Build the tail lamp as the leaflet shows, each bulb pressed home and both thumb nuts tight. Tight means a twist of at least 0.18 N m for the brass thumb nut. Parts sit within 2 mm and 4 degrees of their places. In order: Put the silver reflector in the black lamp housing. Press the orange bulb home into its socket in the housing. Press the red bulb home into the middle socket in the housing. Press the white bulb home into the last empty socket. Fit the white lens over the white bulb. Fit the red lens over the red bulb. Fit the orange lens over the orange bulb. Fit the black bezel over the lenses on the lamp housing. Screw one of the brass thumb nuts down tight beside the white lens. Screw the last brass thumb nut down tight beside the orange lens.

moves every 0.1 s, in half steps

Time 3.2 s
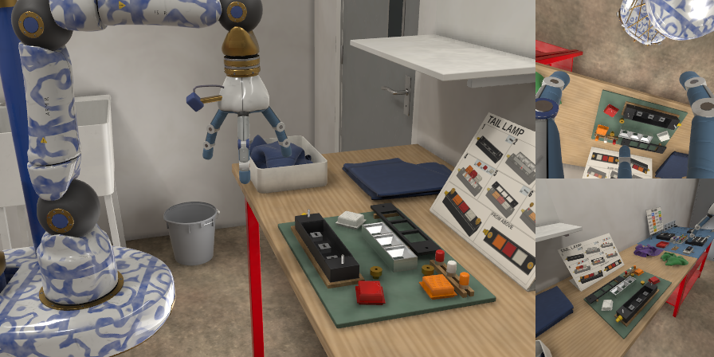C522 R487585488500600499500501600142t500418647i571541647m429541647e406525495

Rt500501500i499499500m501499500
Rt500506500i492496501m508496501
Rt500524506i489494502m511494502
Rt500542507i488493502m512493502
Rt500543503i489493501m511493501
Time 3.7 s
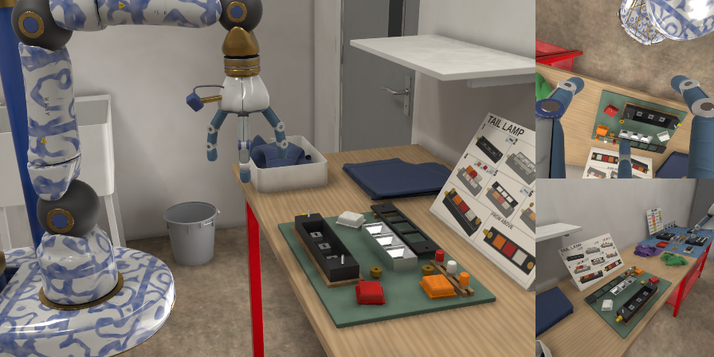C522 R487585488500600499500501600115t500443653i560535649m440535649e406525495

Rt500545494i490494499m510494499
Rt500544486i491495498m509495498
Rt500541479i492496498m508496498
Rt500528481
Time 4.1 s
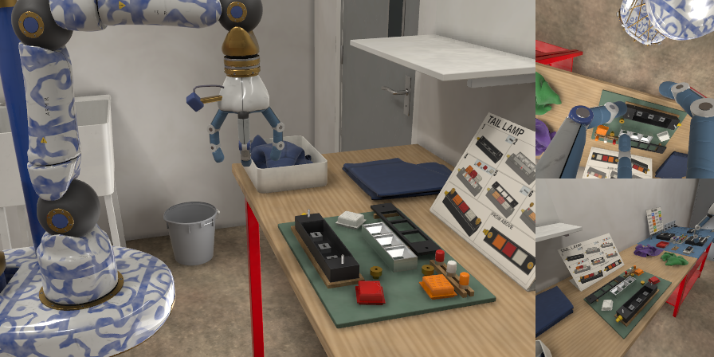C522 R487585489500600499500501600058t500501640i548528647m452528647e406525495

hold
Rt500505495
hold
hold
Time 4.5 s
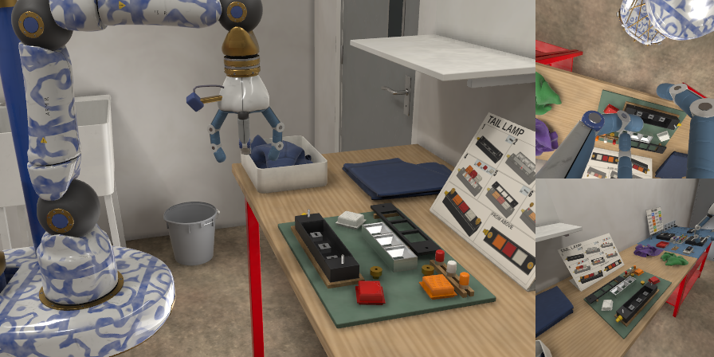C522 R488585488500600499500501600065t500516628i546527647m454527647e406525495

Rt500501498
Rt500501496 B502501500
Rt500501496 B508503500
B517505500
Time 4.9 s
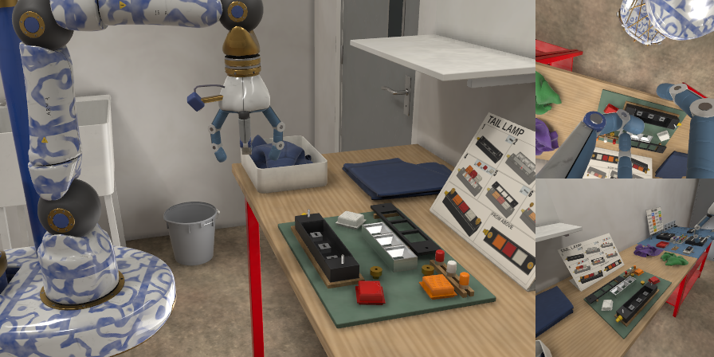C522 R488585489500600500500500600065t500516624i546527647m454527647e407525496

B525507500
Rt500500499 B532510500
B537512500
B541513500
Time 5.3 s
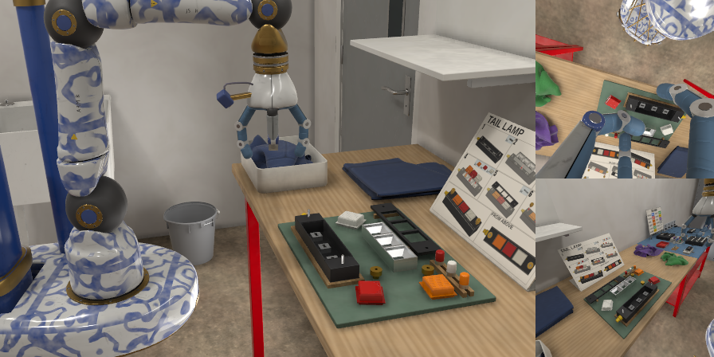C522 R502585493500600500500500600066t500517623i546527647m454527647e420525500

Rt500500501 B543513500
B544513500
Rt500500501 B544513500
Rt500500501 B541513500
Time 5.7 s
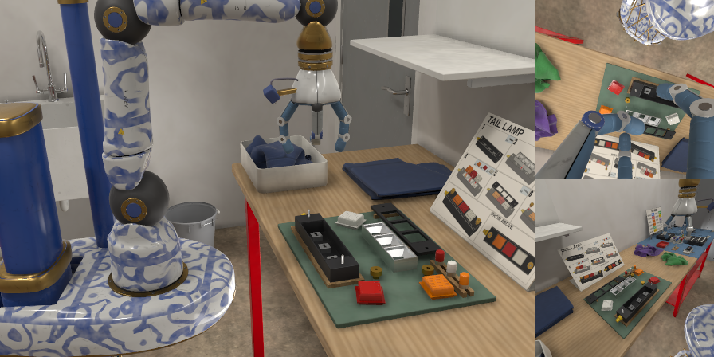C522 R521585499500600500500500600066t500517624i546527647m454527647e439525506

Rt500500502 B537512500
Rt500499502 B531510500
Rt500500501 B524507500
Rt500500498 B516505500
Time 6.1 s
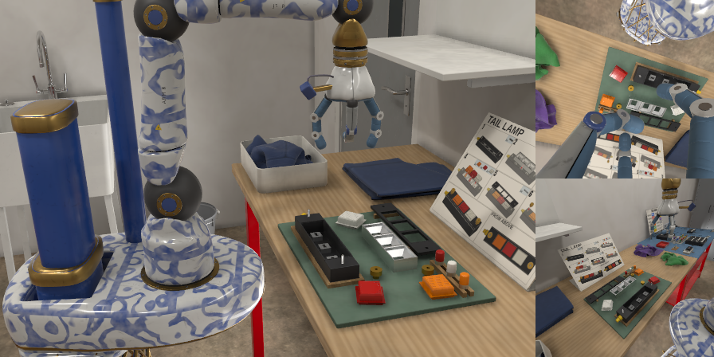C522 R535586503500600499500501600065t500516626i546527647m454527647e453525510

Rt500501497 B508502500
hold
hold
hold
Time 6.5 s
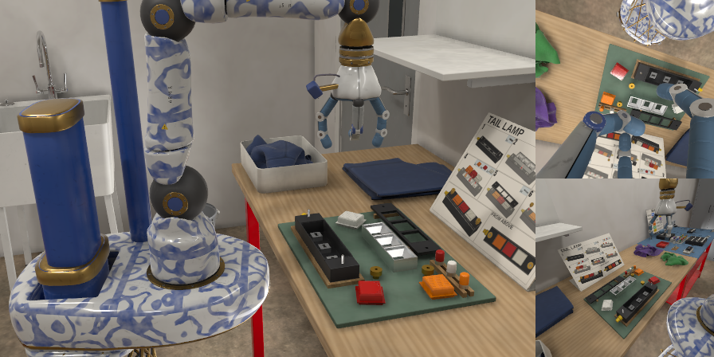C522 R536585503500600500500500600066t500517623i546527647m454527647e455525510

hold
R508518514500504500500t500499499
R515540531500512500500
R525564550500532500500t500500499
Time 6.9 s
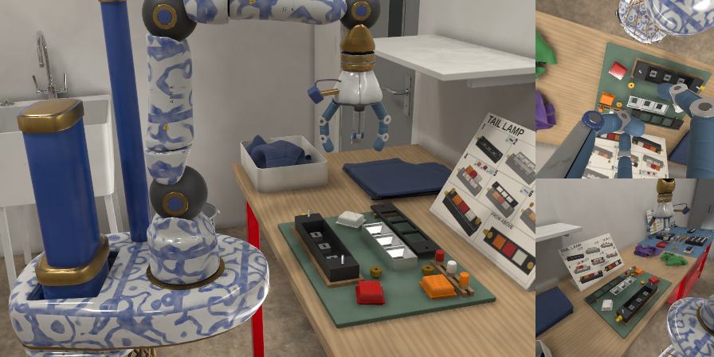C522 R538590507500600499504501600065t500517622i546527647m454527647e456525511

R532578562500550500500t500501498
R535586568500560500500
R535588570500564500500
R535590570500564500500
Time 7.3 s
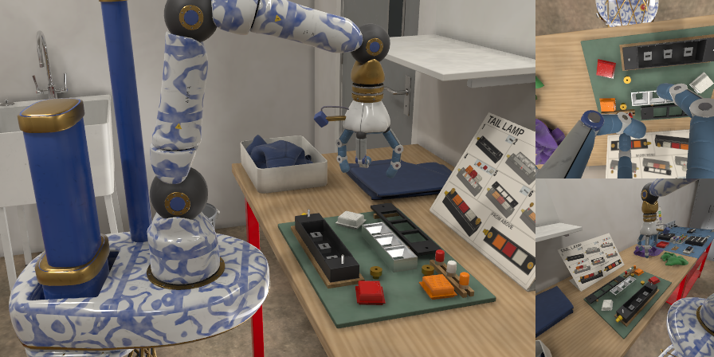C522 R545608521499600499544501590066t500518620i545527647m455527647e467526513

R535590570501564497500t500500501
R535588570501564497500t500499500
R535588570502564499500t500499499
R535590568500564500500
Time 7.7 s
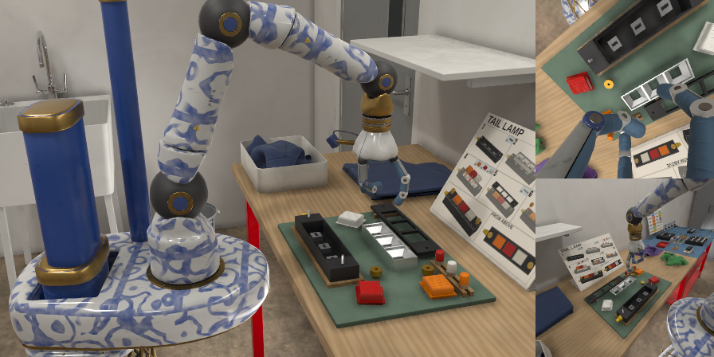C522 R553627536499600499580501559066t500517620i545527647m455527647e481530518

R534590566499562498500t500500498
R529586555501550497500
R521580541501536497500t500501498
R514564523501520497500
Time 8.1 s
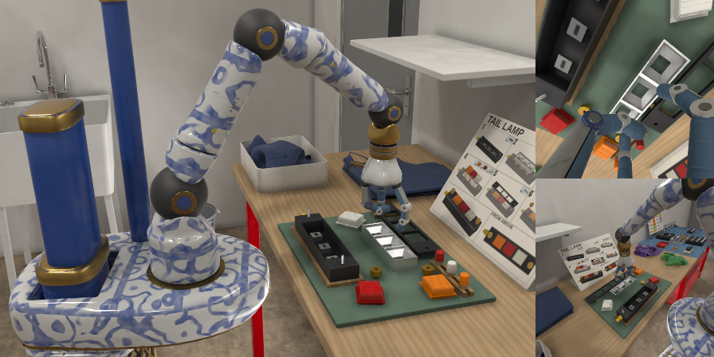C522 R558646548499600499597502526066t500517618i545527647m455527647e495538526

R507544512
R502522504
Rt500500501
hold
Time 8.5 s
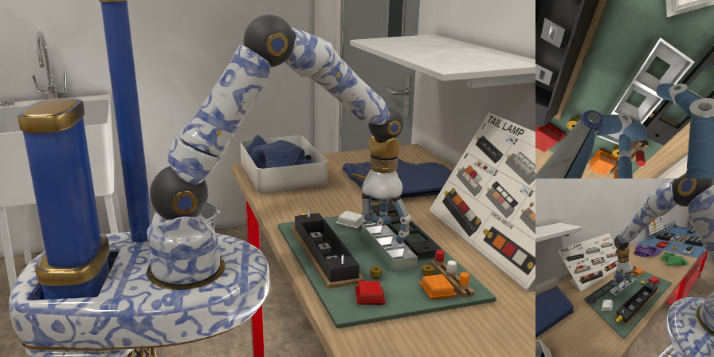C522 R559652550499600499597501523066t500518617i545527647m455527647e498540527

Rt500500502
R500502500
R498516501t500500502
R498528501499498498500
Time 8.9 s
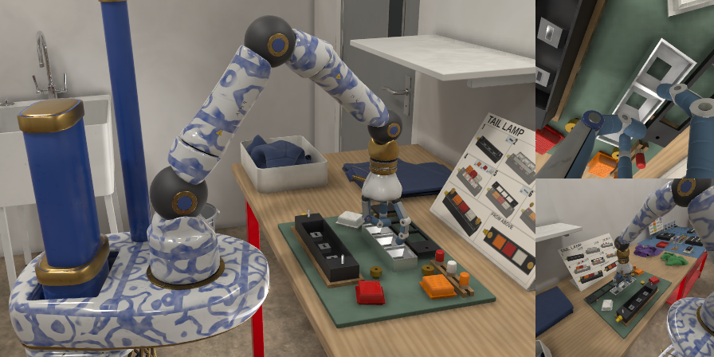C522 R559654550500600500597500523066t500518620i545527647m455527647e499540528

R498530501
R500524500t500499499
R500512500
hold
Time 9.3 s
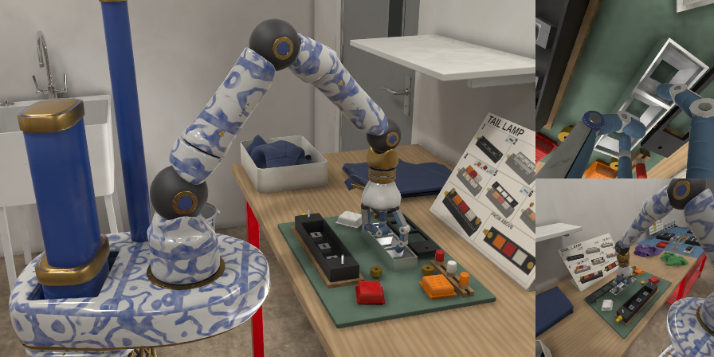C522 R559659550500600499597500524066t500517619i545527647m455527647e501542529

Rt500500498
hold
Ri492495500m508495500
Ri491494500m509494500
Ri492495500m508495500
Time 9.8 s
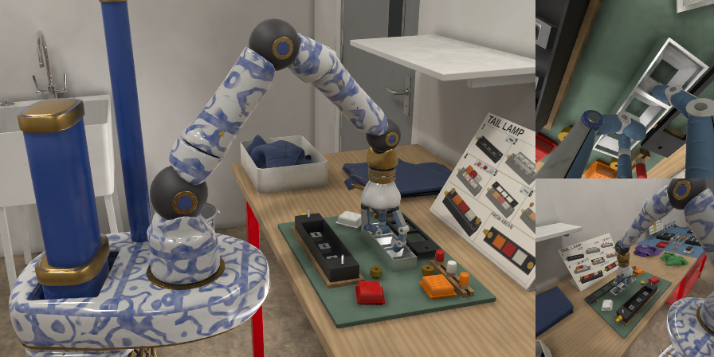C522 R559659550500600499597500524058t500517617i541523647m459523647e501542529

Ri491495499m509495499
Rt500500501i490496499m510496499
hold
Rt500500501i491498499m509498499
Rt500500502i491499499m509499499
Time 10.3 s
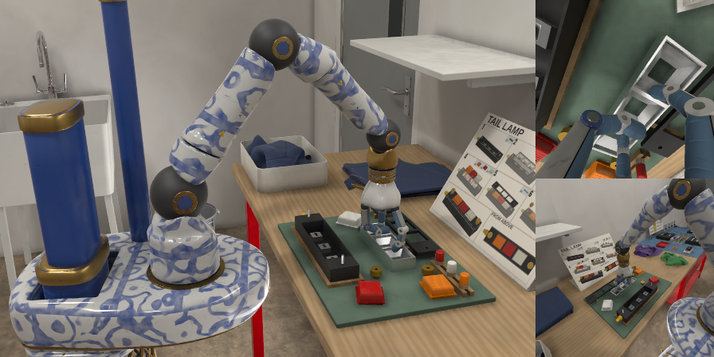C522 R559659550500600499597500524056t500517618i540520647m460521647e501542529

hold
hold
hold
hold
R499486498
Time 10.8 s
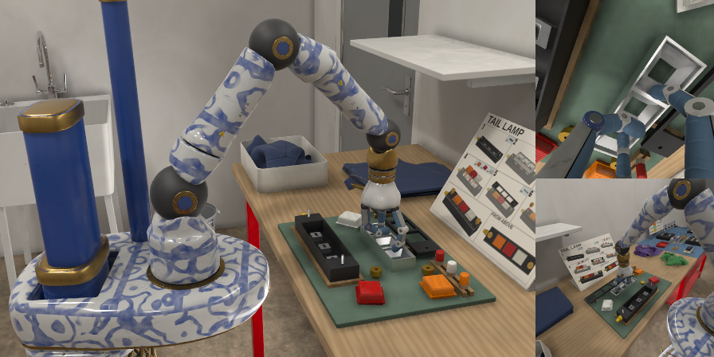C522 R559659550500600499597500524056t500517620i540521647m460521647e501542529

R497470499
R489450500
R472434501
R441438498
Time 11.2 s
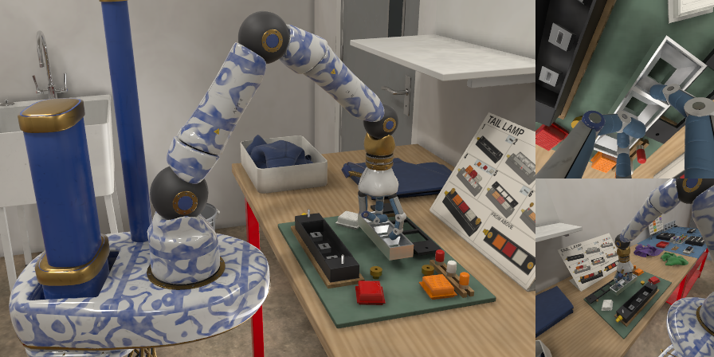C522 R556649550501600499597500524056t500517620i540521647m460521647e494537526

R412456497500500500500
R398476499
R394492500500500500500
R402500499500500500500
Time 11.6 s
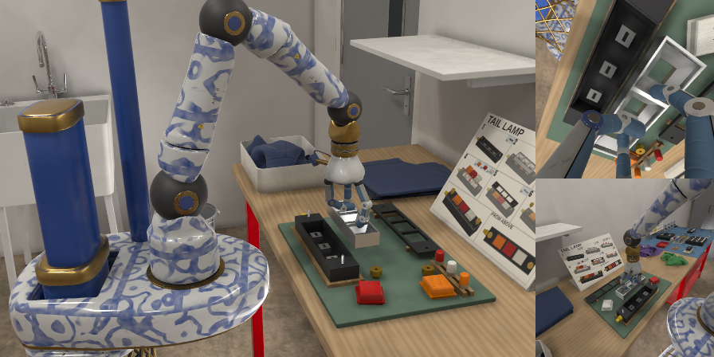C522 R536643549502600500597498524056t500517620i540521647m460521647e477529522

R417504498500500500500
R445512499
R470518500
R489514500
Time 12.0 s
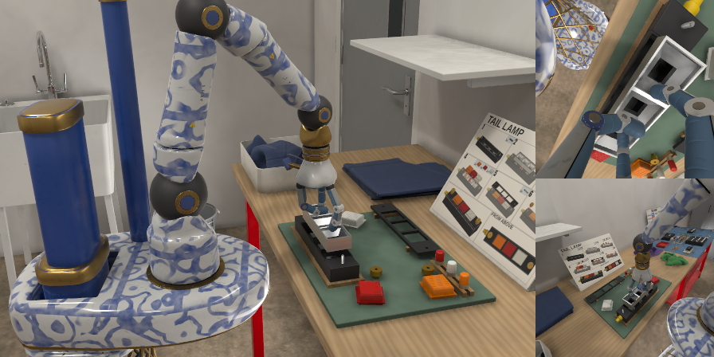C522 R523645549502600500597498524056t500517620i540521647m460521647e469527520

hold
R500500500
hold
R500500500
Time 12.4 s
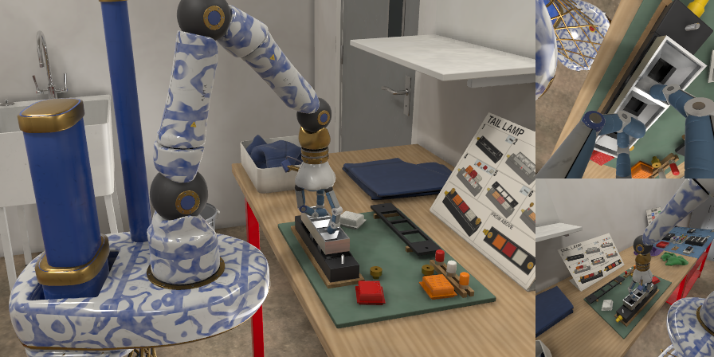C522 R523646549502600500597498524056t500517620i540521647m460521647e469527520

R500512500
R502524499
R503528501
R503528501
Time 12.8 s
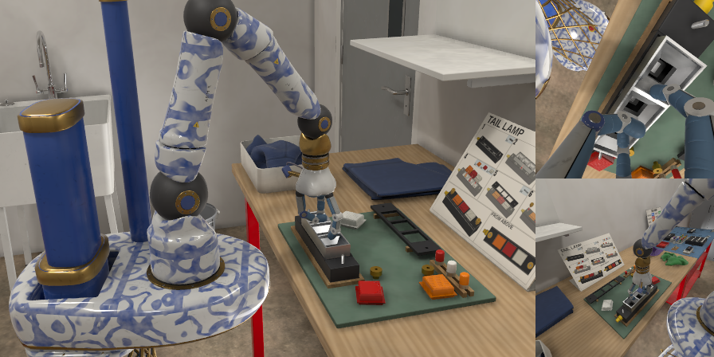C522 R523650549502600500597498524056t500517620i540521647m460521647e473528522

R500528500
R499526498
R500520500
R500514500
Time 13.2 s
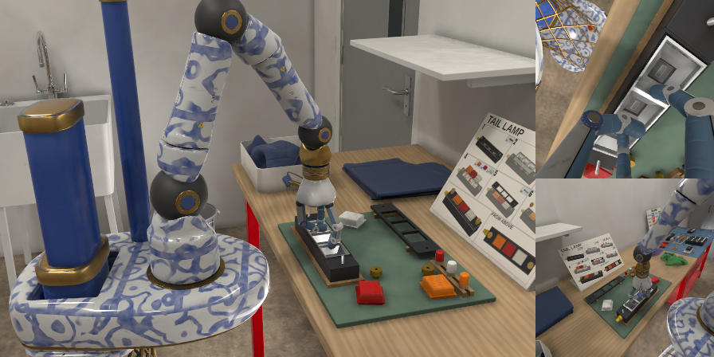C522 R523655549502600500597499524056t500517620i540521647m460521647e477529524

hold
hold
R500500500
hold
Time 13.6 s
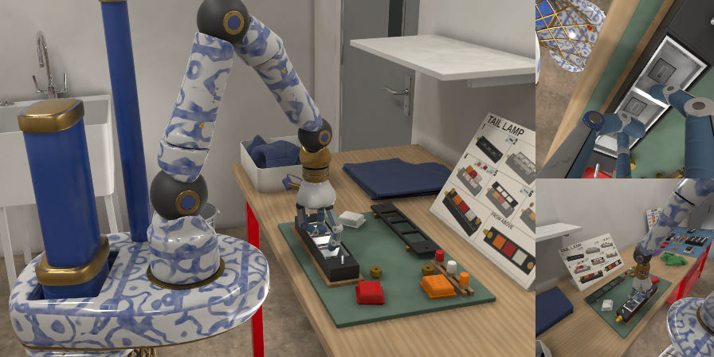C522 R523656549502600500597498524056t500517620i540521647m460521647e478530524

Rt500500499i506503500m494503500
Ri510506500m490506500
Rt500500499i510506500m490506500
Rt500500499i504503500m496503500
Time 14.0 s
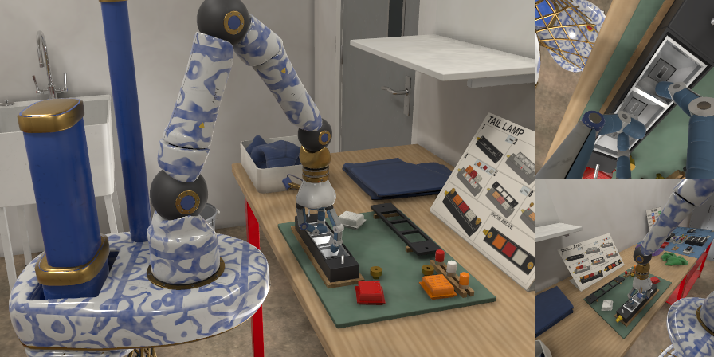C522 R523656549502600500597498524068t500517619i548525647m452525647e478530524

Rt500500499i498501500m502501500
Rt500500499m504500500
Ri497500500
hold
Rt500500501
hold
Rt500500501
Rt500500502
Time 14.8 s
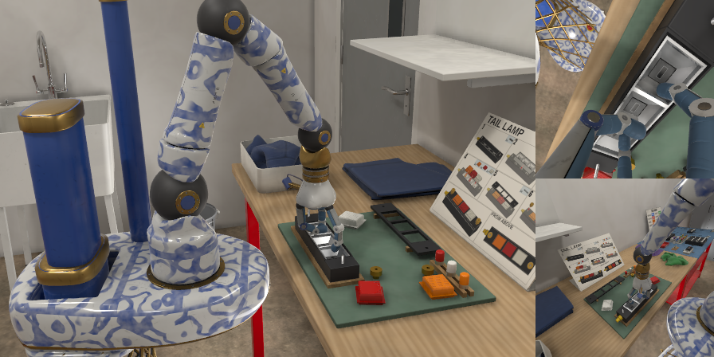C522 R523656549502600500597498524066t500517619i546526647m454526647e478530524

hold
R500498500t500499505
R500484500t500500502
R500470500
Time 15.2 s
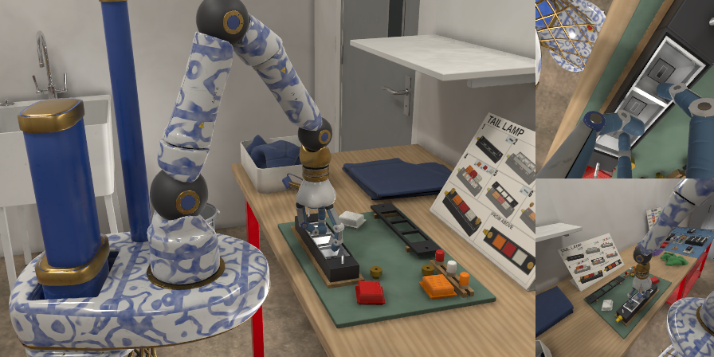C522 R523655549502600500597498524066t500517623i546526647m454526647e477529523

R499466498
R497472499
R500484500
hold
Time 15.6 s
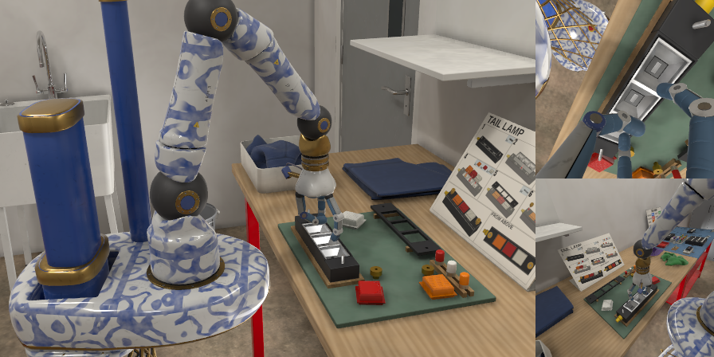C522 R523649549502600500597498524066t500517622i546526647m454526647e472528521

Rt500500501
hold
R502500499t500484514i498499500m502499500
R515498489500502500500t500460524i493496500m507496500
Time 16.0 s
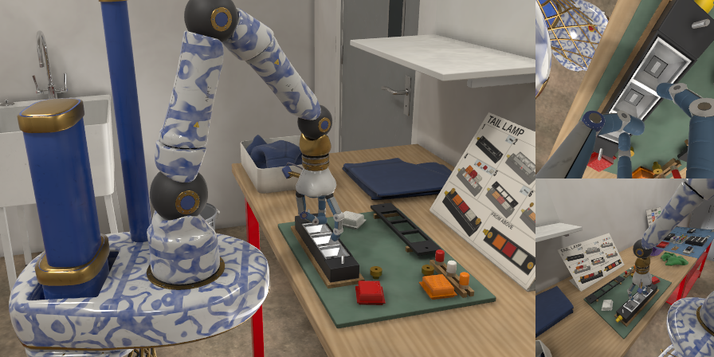C522 R523649549502600500597498524063t500514627i546526647m454526647e472528521

R533496480500504500500t500463520i490495500m510495500
R552494468500508500500i490494499m510494499
R567494457500512500500t500473504i489494499m511494499
R578492453500516500500t500461500i489494500m511494500
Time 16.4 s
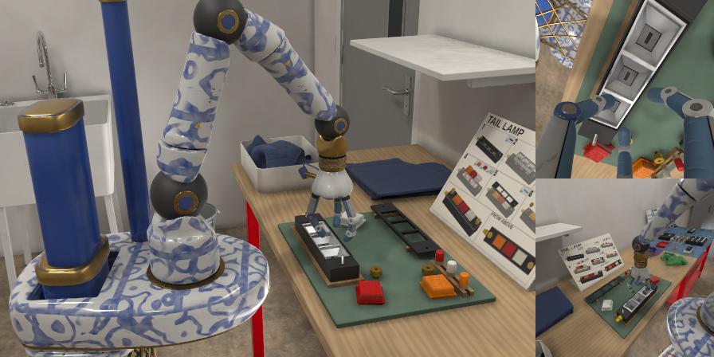C522 R533648543502600500598498518055t500473648i534520646m466520646e478529521

R581492449500518500500t500473498i490494500m510494500
R583492449500518500500t500493498i490494500m510494500
R583492449500518500500t500510499i496497500m505497500
R583490449500518500500t500512500i496498500m504498500
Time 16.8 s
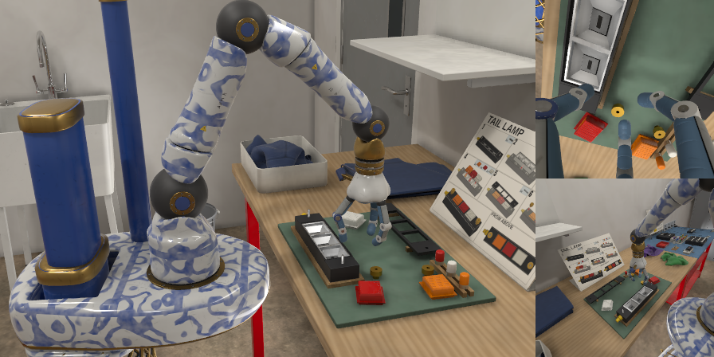C522 R551647532500600500600500505052t500451647i523513647m477513647e488533520

R581492449500520500500t500512500i497498500m503499500
R581492449499520498500t500512500m502499500
R583492449499518498500t500512500
R583490449499518498500t500513500i499500500
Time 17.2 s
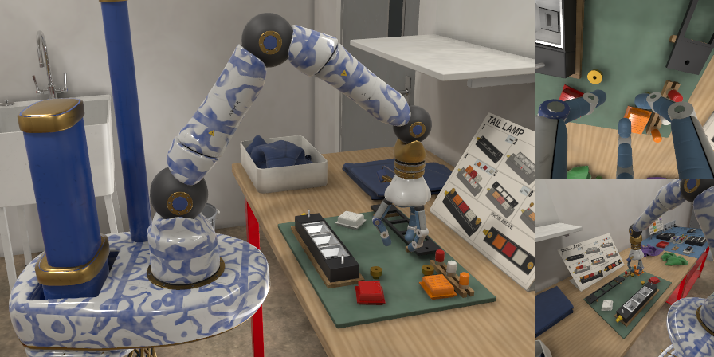C522 R569645521500600500600500490038t500467647i520511647m480512647e499539518

R583492449500518500500t500504499i494497498m506496498
R581496449500518500500t500516493i479488488m522487488
R578500453499516498500t500504500i501501500m499500500
R564512461499512498500t500510497i493496496m507496496
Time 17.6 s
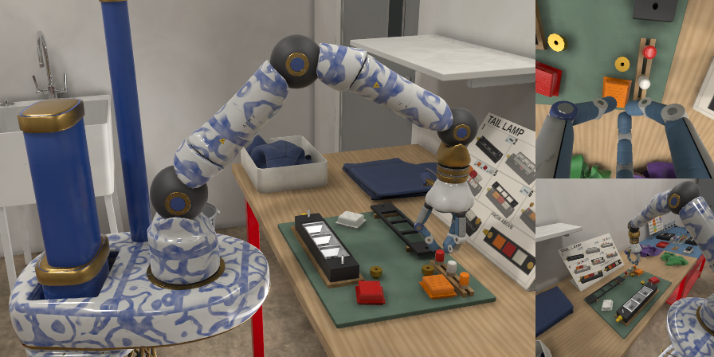C522 R587644510499600500597501477010t500481643i508505641m492505641e512549514

R550522469499506498500t500496503i511507505m488507505
R529528481i508505504m492505504
R512526493
R504516498
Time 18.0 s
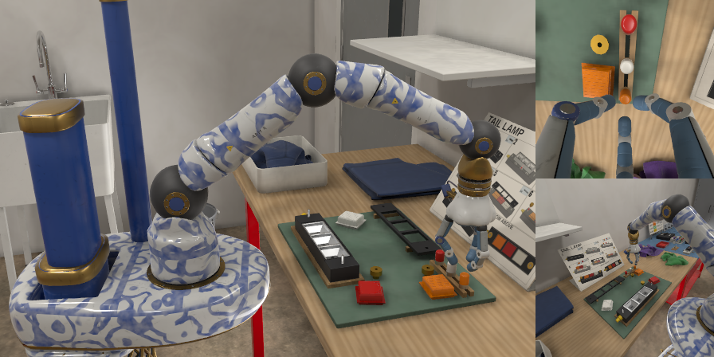C522 R594649506499600500597500475028t500477646i518511646m482511646e518557512

hold
Ri501500500
R497498499500502500500
hold
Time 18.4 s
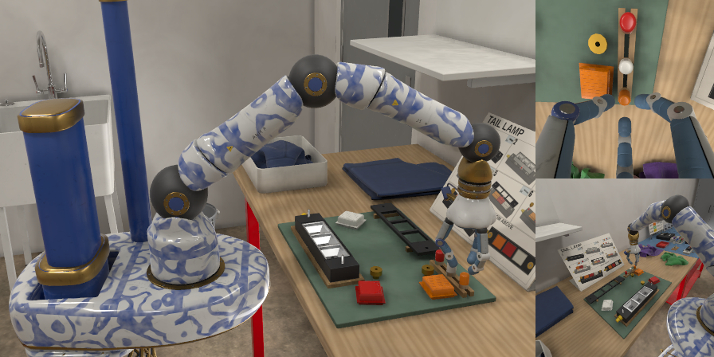C522 R594650505500600499597500474030t500477646i520512647m481511647e519557512

R500500500500500500500
R500502500
R502516499
R502530499
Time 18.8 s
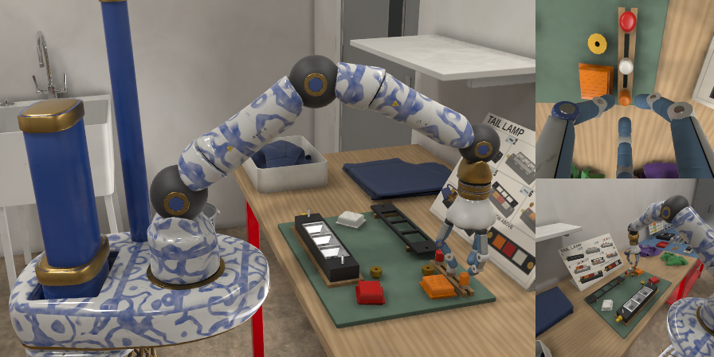C522 R594651505500600499597500474030t500477646i520511647m481511647e519557512

R502532499
R500522500
R498510501
hold
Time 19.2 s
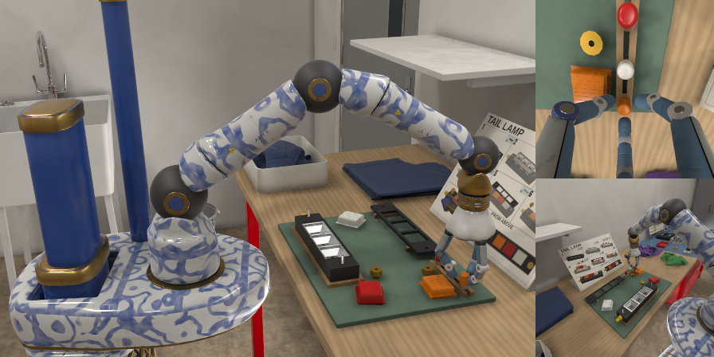C522 R594656505500600499597500474030t500477646i520511647m481511647e520559512

R500500500
hold
Rt500502500i498499500m503498500
R499500498t500508500i493496500m508496500
Rt500511500i491495500m505497500
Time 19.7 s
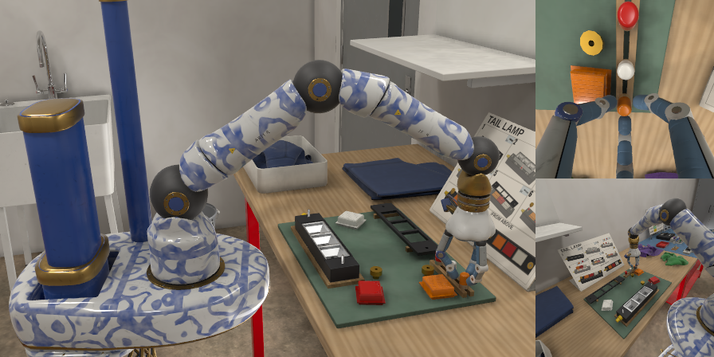C522 R594657505500600499597500474020t500482647i516509647m485509647e521559512

Rt500505500i495497500m505497500
Rt500502500
Rt500507496i490494494m511493494
Rt500515492i480488487m520488487
Rt500515492m520489487
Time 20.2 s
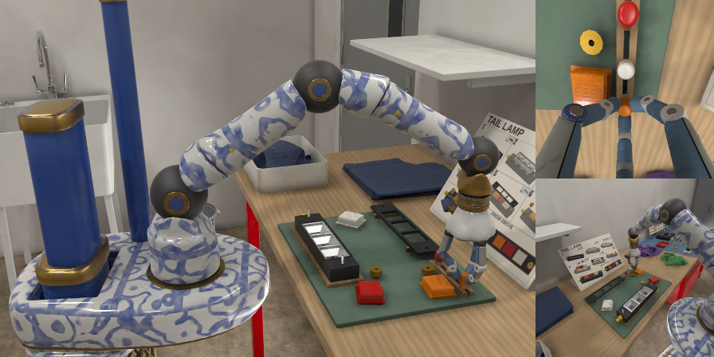C522 R594657505500600499597500474013t500486646i513508646m488507647e520559512

Ri482490488m518490488
Ri482490489
R500496500
R500484500
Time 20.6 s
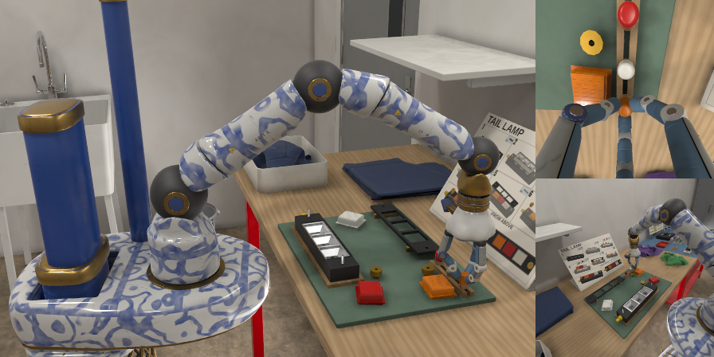C522 R594656505500600499597500474013t500486646i513507646m488507646e520559512

R496468502
R484446513
R467434529
R443450550
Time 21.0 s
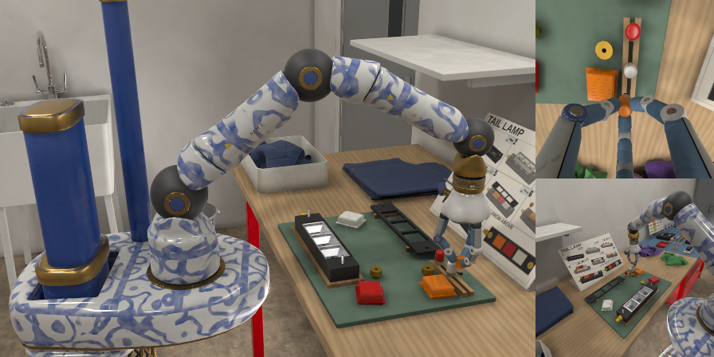C522 R591646508500600499597500474013t500486646i513507646m488507646e515552514

R422476567t500516491i480488487m520488487e437442537
R412490575t500518490i477487485m522487485
R409496579t500520488i475486482m525486482
R410500576
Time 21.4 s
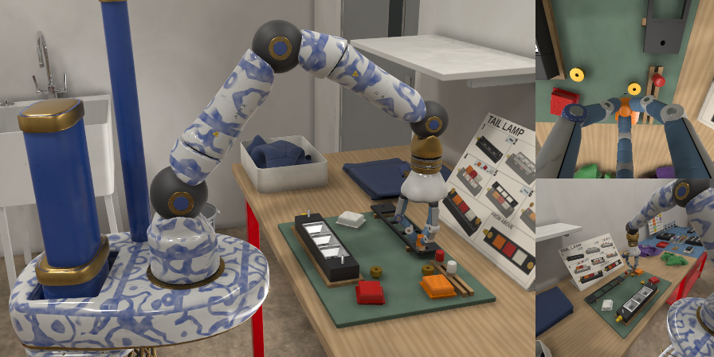C522 R573643523501600499597499474012t500486646i513507646m488507646e501541521

R411500578t500519489
R411500578i475485482
R412500575
R410500576
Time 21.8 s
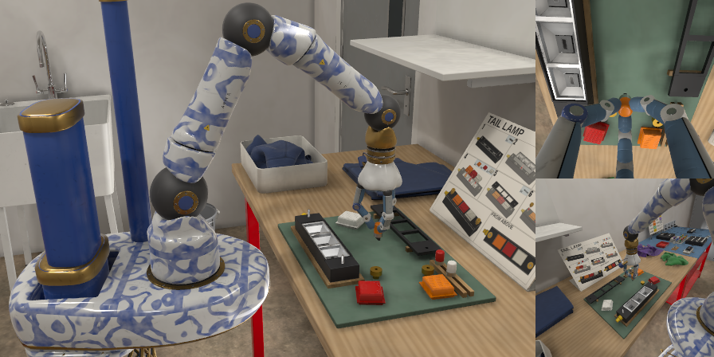C522 R553643540501600499597499474012t500486646i513507646m488507646e487534525

R412500575
R410498576
R414500575
R422508569
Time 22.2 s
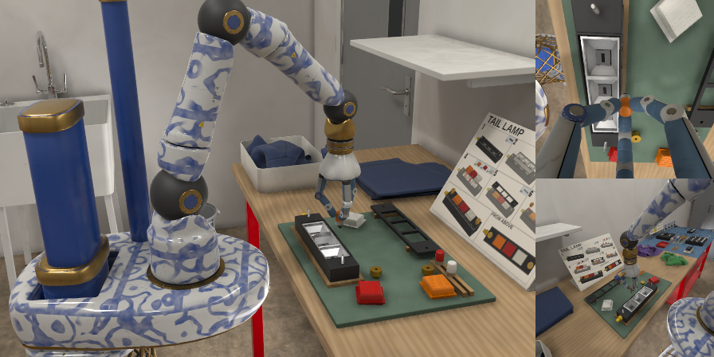C522 R534643556501600499597499474012t500486646i513507646m488507646e477530526

R435516557
R457524537
R479526517500498500500t500513493i482489488m518489488
R493518505i482489489m517490489
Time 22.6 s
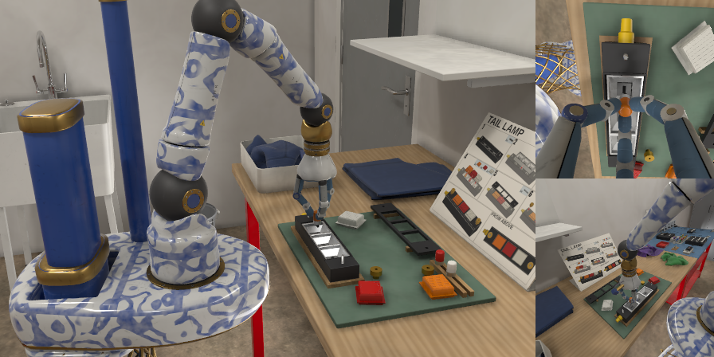C522 R524647565501600499597499475013t500486646i513507646m488507646e475530529

hold
R500500500
hold
R500502500
